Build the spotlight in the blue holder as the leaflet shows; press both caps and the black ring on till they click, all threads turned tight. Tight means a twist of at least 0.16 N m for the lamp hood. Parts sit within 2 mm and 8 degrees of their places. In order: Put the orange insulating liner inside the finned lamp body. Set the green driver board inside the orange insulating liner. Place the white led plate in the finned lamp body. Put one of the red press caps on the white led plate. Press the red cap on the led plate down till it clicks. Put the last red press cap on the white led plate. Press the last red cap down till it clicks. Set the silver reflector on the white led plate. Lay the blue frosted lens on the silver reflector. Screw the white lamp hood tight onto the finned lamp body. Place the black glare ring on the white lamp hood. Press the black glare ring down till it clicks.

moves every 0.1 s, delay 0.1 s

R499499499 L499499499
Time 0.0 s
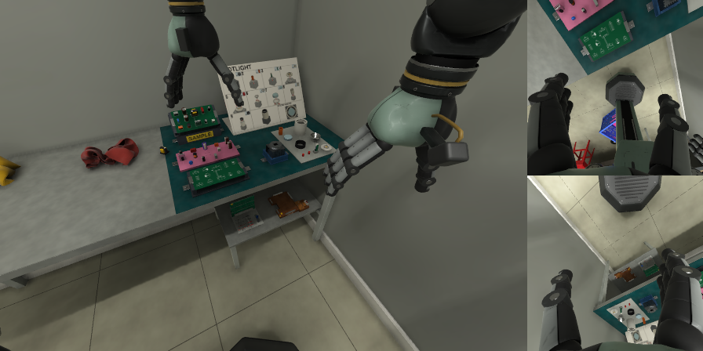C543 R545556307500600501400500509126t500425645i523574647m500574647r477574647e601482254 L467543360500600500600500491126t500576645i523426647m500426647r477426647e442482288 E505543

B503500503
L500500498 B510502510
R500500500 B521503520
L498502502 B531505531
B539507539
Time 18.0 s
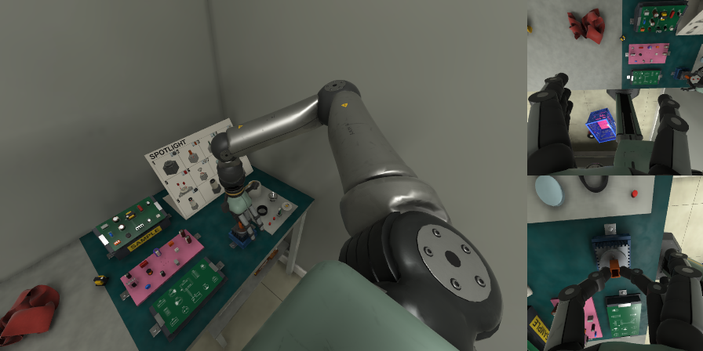C541 R479645356505600497577494436009t500486644i523578645m500512646r477578645e541541358 L379543291500600500572501569126t500576645i523426647m500426647r477426647e417482224 E456541

R500504499
R500505499
R500504498
R500503498
hold
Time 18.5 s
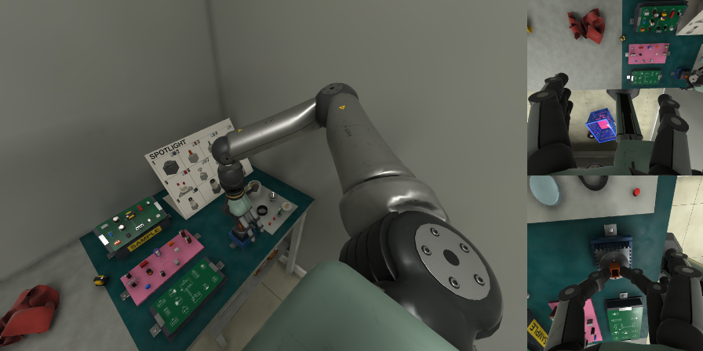C541 R479647356505600497577494436009t500486644i523578645m500512646r477578645e540542358 L379543291500600500572501569126t500576645i523426647m500426647r477426647e417482224 E456541

R500500499
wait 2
Rt500506498m500490496
Rt500502500m500496499
Rt500499500m500501500
hold
Rt500499500m500501500
Rt500499500
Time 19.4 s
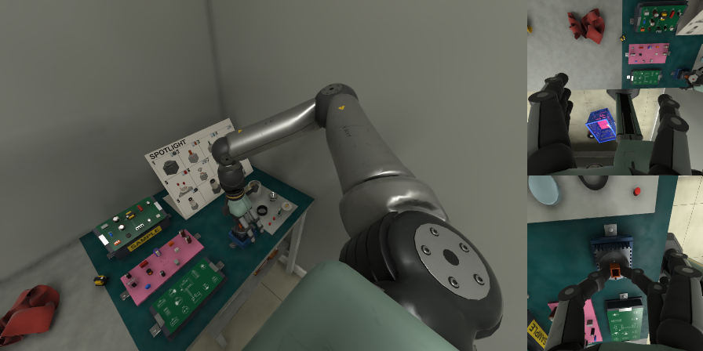C541 R479648356505600497577494436012t500485645i523578645m500514647r477578645e540542358 L379543291500600500572501569126t500576645i523426647m500426647r477426647e417482224 E456541

Rt500496500m500503500
Rm500503499
Rt500496499
Rt500496500m500501500
R501498499t500498500
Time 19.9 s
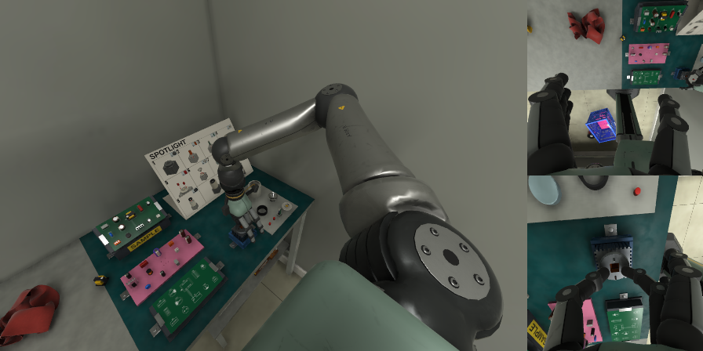C541 R479648356505600497577494436017t500482644i523578645m500517646r477578645e540542358 L379543291500600500572501569126t500576645i523426647m500426647r477426647e417482224 E456541

R501491499t500500501i500511494r500511494
R504485500i500514492r500514492
R514485507500499501500i500517490r500518489
R526489515i500513491r500515490
R535495521501500501500i500511492r500511492e535499496
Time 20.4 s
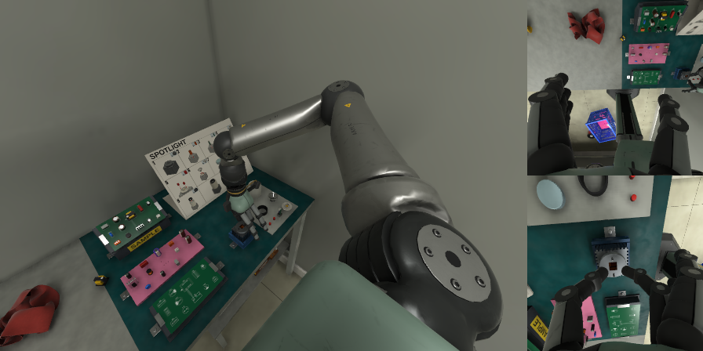C541 R482643357505600497577495436019t500481645i523590639m500517647r477590639e545541358 L379544291500600500572500569126t500576645i523426647m500426647r477426647e417482224 E456541

R541499525501500502500i500508494r500507494e539501493
R542501526501500502500
R542501526502500502500i500503498r500503498
R540500524
R537501521501500501500
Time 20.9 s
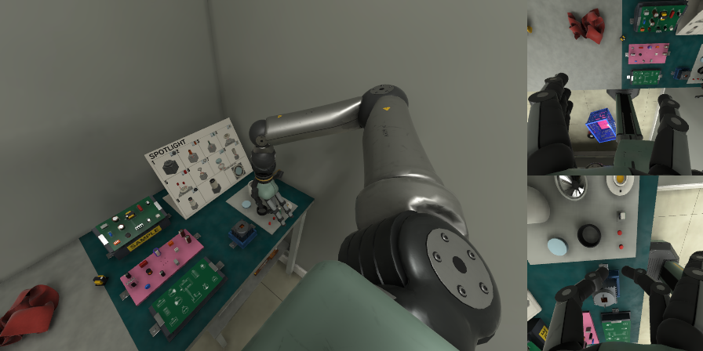C541 R502642371501600499577498437019t500481645i523602630m500517647r477601630e567542353 L379543291500600500572501569126t500576645i523426647m500426647r477426647e417482224 E456541

R529504517
R522508513501499500500
R512511507501499500500
R504511502
R501509499
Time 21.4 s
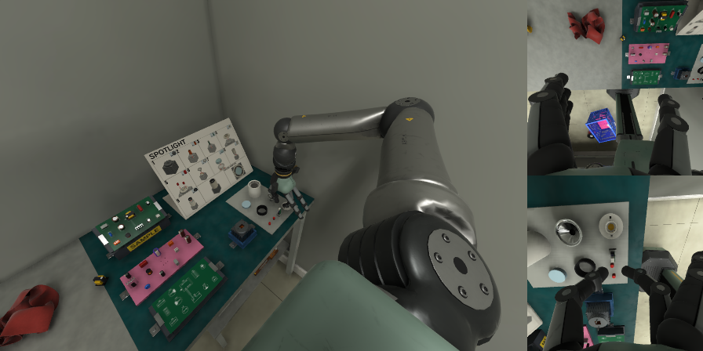C541 R516646380500600500578500437019t500481645i523602629m500517647r477603629e577547349 L379543291500600500572501569126t500576645i523426647m500426647r477426647e417482224 E456541

R500504498
R500501498
hold
hold
hold
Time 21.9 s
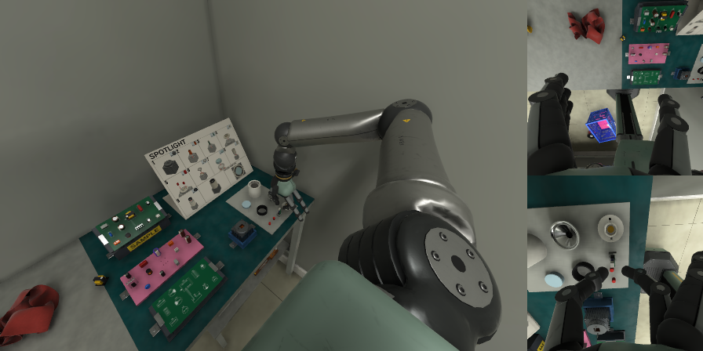C541 R517649380500600500578500437019t500481645i523602629m500517647r477602629e577548350 L379543291500600500572501569126t500576645i523426647m500426647r477426647e417482224 E456541

hold
R498504500501501500500
R497510500
R498513500501501501500
R500511500e497508502
R501508499e498509501
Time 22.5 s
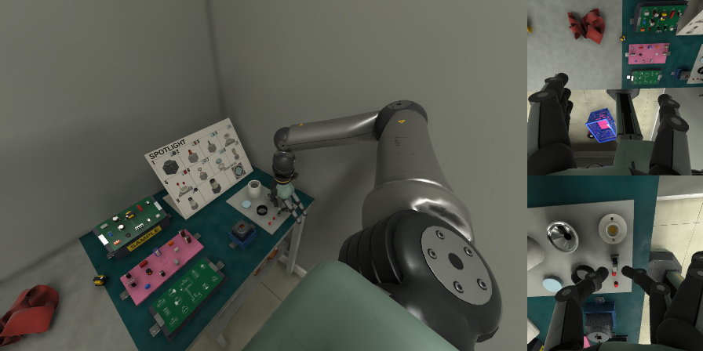C541 R516654380500600501577501436019t500481645i523602629m500517647r477602629e576549350 L379543291500600500572501569126t500576645i523426647m500426647r477426647e417482224 E456541

R500504498e498506501
hold
R500499498
hold
hold
Rt500502500m500498500
